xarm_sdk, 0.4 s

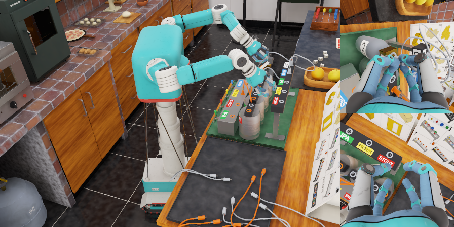R 534 -458 305, 61 13 -78, -39 -82 -43, 36, tips 0 -25 123, 25 0 123, 0 25 124, -25 0 123. L 590 -13 205, 69 -15 -71, 68 46 57, 5, tips 0 13 121, 3 0 116, 0 -6 116, -15 0 121. Base. Camera 312 -1726 1138, -13 79 -59, 99 9 -11
right.set_servo_cartesian([533.8, -458.1, 304.8, -151.2, -26.6, -39.1])
right.set_gripper_position(242)
right.move_thumb(0.0, -24.5, 123.1)
right.move_index(24.9, 0.0, 123.1)
right.move_middle(0.0, 24.8, 123.5)
right.move_ring(-25.2, 0.0, 123.4)
left.set_servo_cartesian([589.6, -12.6, 205.1, 141.3, 25.1, 105.5])
left.set_gripper_position(33)
left.move_thumb(0.0, 12.7, 121.0)
left.move_index(3.0, 0.0, 115.8)
left.move_middle(0.0, -5.6, 116.2)
left.move_ring(-15.1, 0.0, 121.3)
base.move(0.0, 0.0, 0.0)

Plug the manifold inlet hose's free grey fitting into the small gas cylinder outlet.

right.set_servo_cartesian([533.7, -458.0, 304.8, -151.3, -26.6, -39.1])
right.set_gripper_position(245)
right.move_thumb(0.0, -24.8, 123.6)
right.move_index(25.0, 0.0, 123.1)
right.move_middle(0.0, 24.7, 123.6)
right.move_ring(-25.1, 0.0, 123.4)
left.set_servo_cartesian([589.6, -12.7, 193.9, 141.4, 25.1, 105.5])
left.set_gripper_position(0)
left.move_thumb(-3.0, -9.3, 105.3)
left.move_index(-25.8, 0.0, 84.7)
left.move_middle(0.0, 25.0, 83.8)
left.move_ring(26.9, -5.0, 72.4)
base.move(-0.1, 0.0, 0.0)
